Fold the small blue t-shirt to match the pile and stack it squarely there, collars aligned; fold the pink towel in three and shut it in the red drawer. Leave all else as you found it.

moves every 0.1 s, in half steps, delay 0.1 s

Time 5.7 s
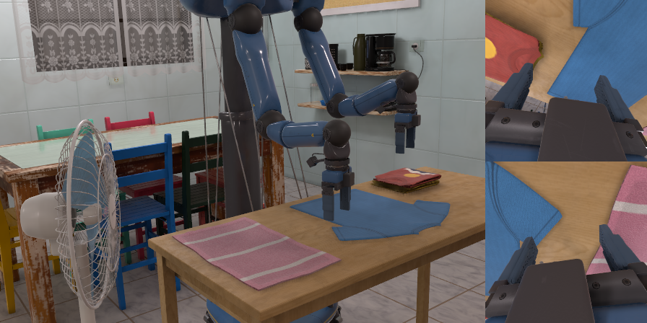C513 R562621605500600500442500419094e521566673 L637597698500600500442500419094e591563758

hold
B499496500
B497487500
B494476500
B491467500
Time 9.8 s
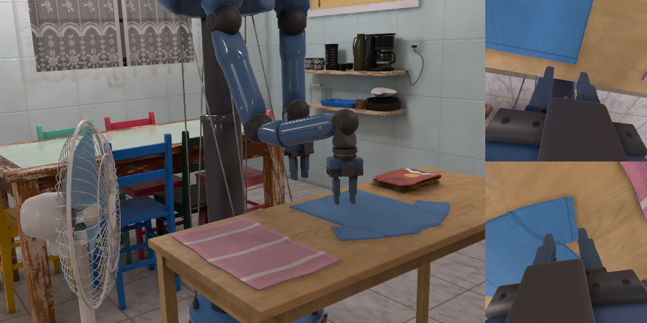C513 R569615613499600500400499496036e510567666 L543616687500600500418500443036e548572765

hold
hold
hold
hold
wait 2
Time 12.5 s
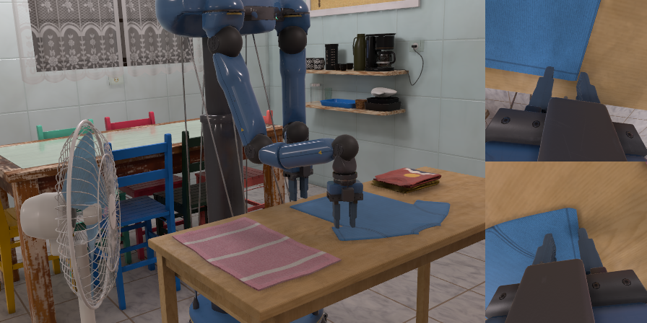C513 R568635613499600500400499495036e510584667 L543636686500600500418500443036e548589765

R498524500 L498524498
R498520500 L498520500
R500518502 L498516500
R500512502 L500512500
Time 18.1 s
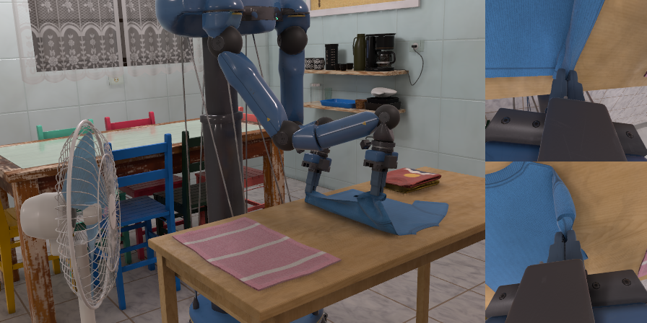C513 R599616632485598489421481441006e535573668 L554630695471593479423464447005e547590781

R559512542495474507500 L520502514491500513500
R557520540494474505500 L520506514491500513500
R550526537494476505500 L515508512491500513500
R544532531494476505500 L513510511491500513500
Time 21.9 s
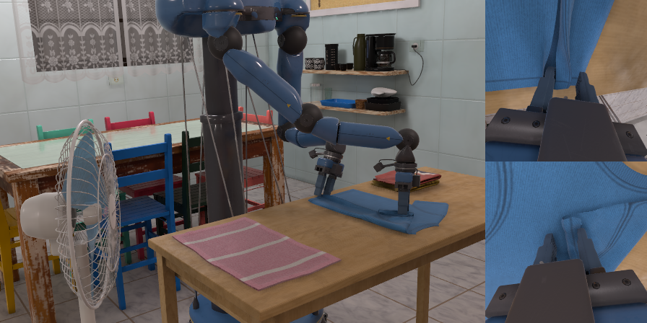C513 R623638651494599488461487409034e550562675 L565637702471594480423465446034e544590784

R503502510511500495500 L509504505519500472500
R503502510511500495500 L509502507519500472500
R503500510511500495500 L511502509521500470500
R505500511511500495500 L511502507519500472500
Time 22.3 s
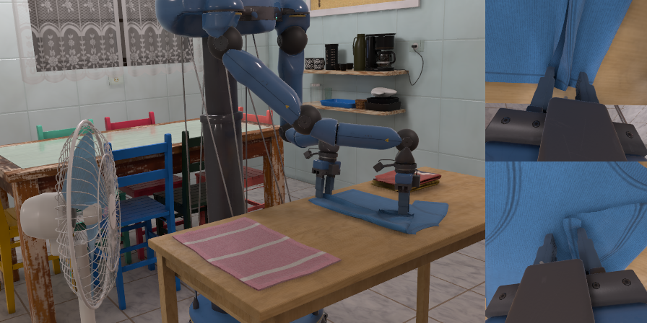C513 R624639653498600497461496408034e549563673 L567638704493600495418491443034e546590782

R506500515508500497500 L513500509512500485500
R508500519 L517500512504500496500
R511500523 L518500514
R509500523 L518500514
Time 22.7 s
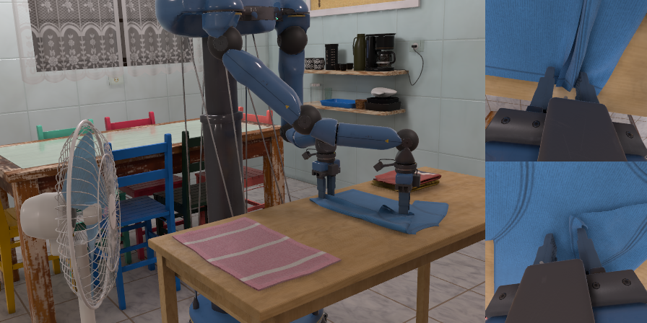C513 R626639658500600500460500408034e550562674 L571638706500600500418500443034e547590782

R509500523 L518500514
R508500521 L519500512
R508498521 L519498512
R508498521 L517498512
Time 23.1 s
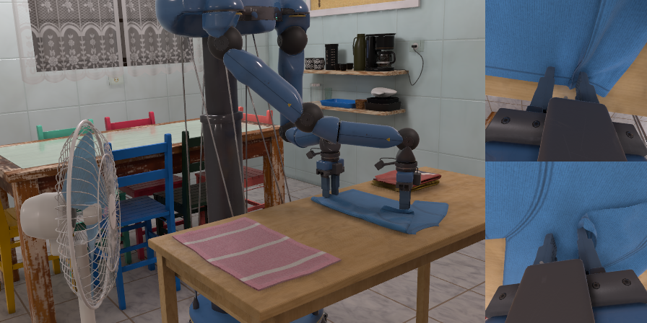C513 R628639663500600500460500408034e551561676 L575638709500600500418500443034e546590783

R508496519 L515498512
R506492513500502500500 L515494512
R505484511500504500500 L518484514
R506474513500506500500 L517474512
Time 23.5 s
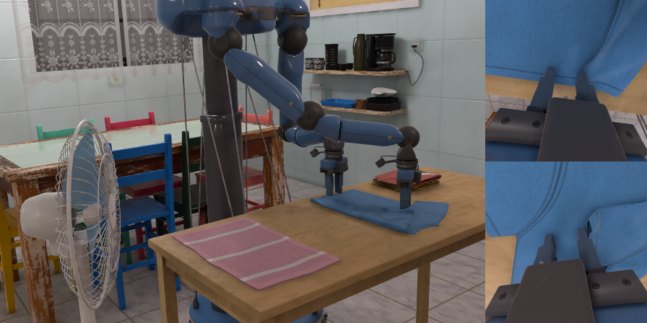C513 R629636666500600500459500409034e552560678 L579636712500600500418500443034e545590783

R503462512500506500500 L515464510
R503454508500504500500 L513456509
R500452504500504500500 L509452507
R500456502500504500500 L504458504
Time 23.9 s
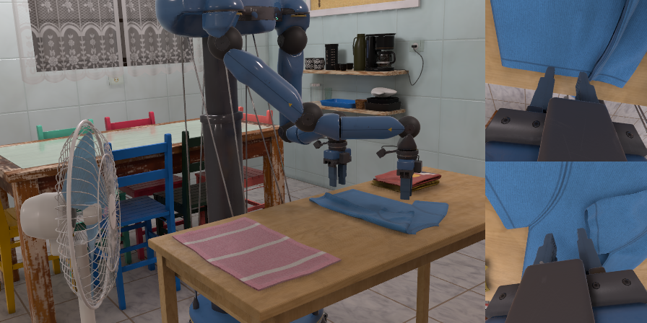C513 R630628668500600500456500410034e551562679 L581628713500600500418500443034e545590782

R500474500 L502474502
hold
hold
hold
R500498500
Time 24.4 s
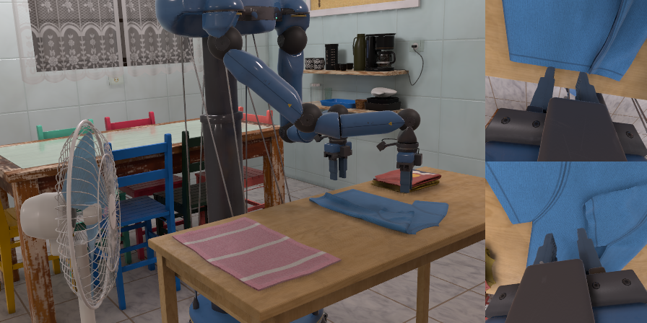C513 R630625668500600500455500411034e551562679 L582624714500600500418500443034e546590781

B500500499
B500504494
B500512484
B501523471
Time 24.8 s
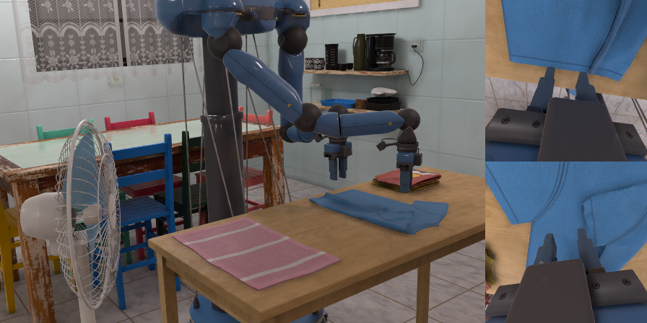C513 R629624666500600500453500412034e551562680 L582624713500600500417500445034e548590782

B501532460
B502539451
B502545443
B503550436
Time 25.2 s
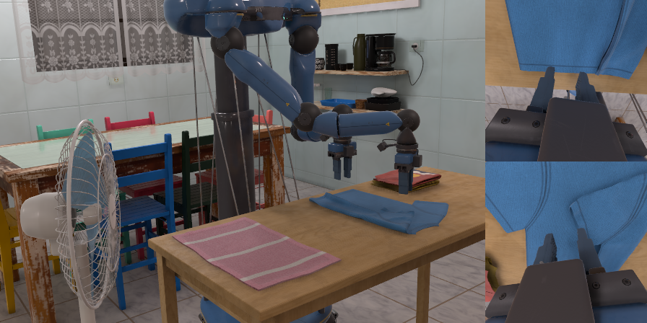C513 R627624661500600500441500419034e551562686 L588624715500600500410500457034e563590787

B503554431
B504556428
B504556427
B505556428
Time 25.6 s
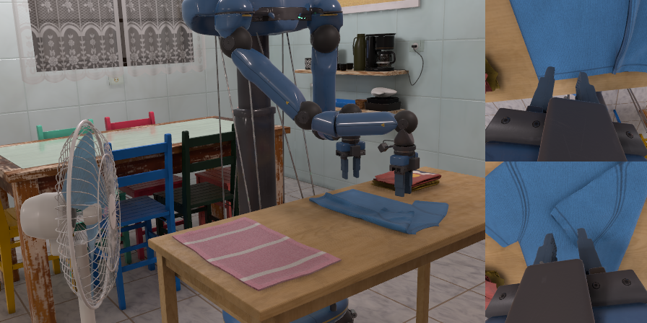C513 R623624654500600500425500434034e554562694 L595624715500600500402500478034e588590791

B504553431
B503550436
B502544442
B502538450
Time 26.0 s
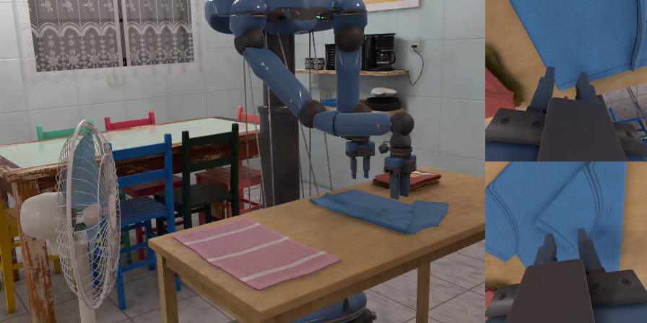C513 R617624648500600500412500452034e558562701 L604624713500600500400500500034e610590789

B502531460
B501523471
B500513482
hold
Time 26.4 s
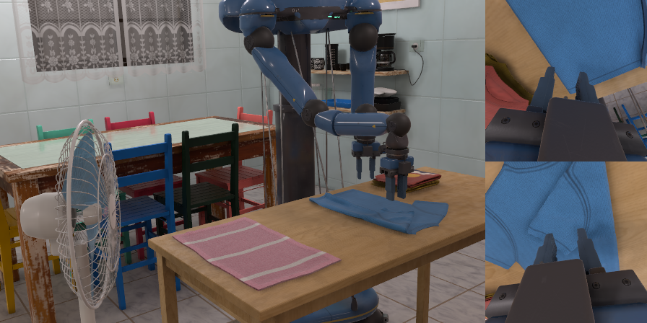C513 R615625646500600500409500459034e560562704 L607625712500600500400500507034e620590787

hold
hold
hold
hold
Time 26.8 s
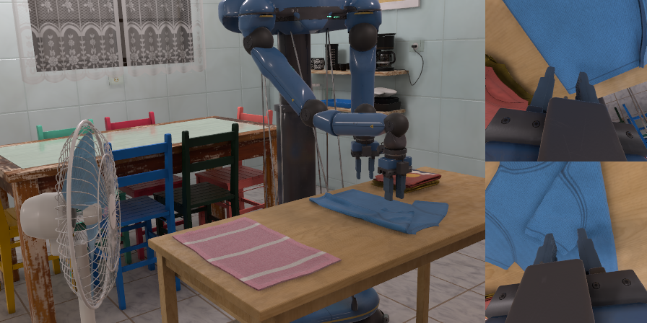C513 R613624646500600500409500459034e560562704 L605624712500600500400500507034e620590787

hold
hold
hold
hold
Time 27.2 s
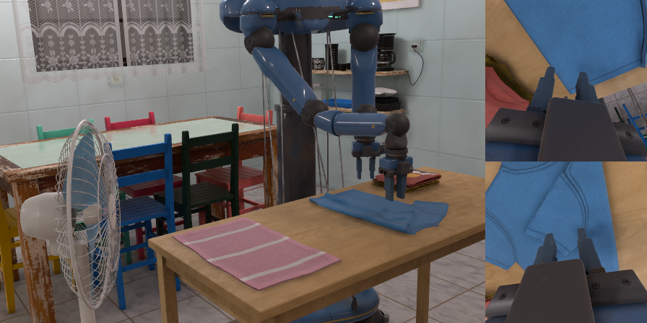C513 R614624646500600500409500459034e560562704 L606624712500600500400500507034e620590787

R477500515498498502503 L513500491500494500503
R457500529 L530500479500488500500
R442502539498496504500 L539500473500484500500
R436502541497496506500 L541498471500484500500
